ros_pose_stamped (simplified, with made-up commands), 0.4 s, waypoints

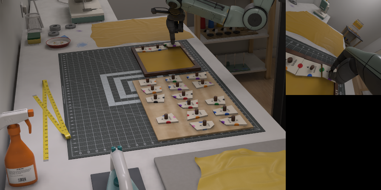R 256 -473 48, 0 0 -100, -74 -67 0, 0, tips 20 43 148, 22 69 150, 8 54 76, -14 51 68. Base. Camera 1790 1010 795, -60 -67 -44, -73 68 -5
pose: {position: {x: 0.2563, y: -0.4726, z: 0.0483}, orientation: {x: -0.913, y: 0.407, z: 0.001, w: 0.002}}
gripper: {position: 0.0000}
thumb: {thumb_x: 0.0200, thumb_y: 0.0431, thumb_z: 0.1480}
index: {index_x: 0.0215, index_y: 0.0695, index_z: 0.1496}
middle: {middle_x: 0.0081, middle_y: 0.0538, middle_z: 0.0760}
ring: {ring_x: -0.0135, ring_y: 0.0515, ring_z: 0.0676}
base: {forward: 0.0000, left: 0.0000, turn_left: 0.000}

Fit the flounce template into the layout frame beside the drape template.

pose: {position: {x: 0.2564, y: -0.4731, z: 0.0420}, orientation: {x: -0.919, y: 0.395, z: -0.001, w: -0.002}}
gripper: {position: 0.0004}
thumb: {thumb_x: 0.0206, thumb_y: 0.0518, thumb_z: 0.1452}
index: {index_x: 0.0234, index_y: 0.0616, index_z: 0.1472}
middle: {middle_x: 0.0081, middle_y: 0.0538, middle_z: 0.0758}
ring: {ring_x: -0.0135, ring_y: 0.0506, ring_z: 0.0676}
